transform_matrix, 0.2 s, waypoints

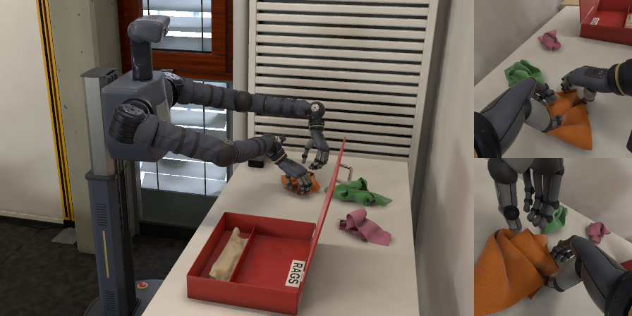R 601 169 820, 12 11 -99, 95 -30 9, 43, tips 15 18 124, 21 76 125, 4 76 125, -13 77 121, -28 79 109. L 629 246 896, -40 -20 -89, -69 71 16, 32, tips 15 -23 124, 21 -70 125, 4 -70 125, -12 -71 122, -28 -73 109. Base. Camera 701 -1811 1747, -16 91 -38, 98 17 0
right matrix: 0.284 0.951 0.123 0.601 0.949 -0.298 0.107 0.169 0.139 0.086 -0.987 0.820; gripper: 0.043; thumb: 0.015 0.018 0.124; index: 0.021 0.076 0.125; middle: 0.004 0.076 0.125; ring: -0.013 0.077 0.121; little: -0.028 0.079 0.109
left matrix: -0.601 -0.690 -0.403 0.629 -0.679 0.707 -0.197 0.246 0.420 0.155 -0.894 0.896; gripper: 0.032; thumb: 0.015 -0.023 0.124; index: 0.021 -0.070 0.125; middle: 0.004 -0.070 0.125; ring: -0.012 -0.071 0.122; little: -0.028 -0.073 0.109
base: 0.000 0.000 0.000

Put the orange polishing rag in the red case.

right matrix: 0.271 0.955 0.121 0.602 0.953 -0.284 0.105 0.170 0.134 0.087 -0.987 0.819; gripper: 0.019; thumb: 0.015 0.031 0.124; index: 0.021 0.064 0.125; middle: 0.004 0.064 0.125; ring: -0.013 0.065 0.121; little: -0.028 0.067 0.109
left matrix: -0.595 -0.698 -0.398 0.629 -0.683 0.701 -0.205 0.247 0.422 0.150 -0.894 0.896; middle: 0.004 -0.071 0.125
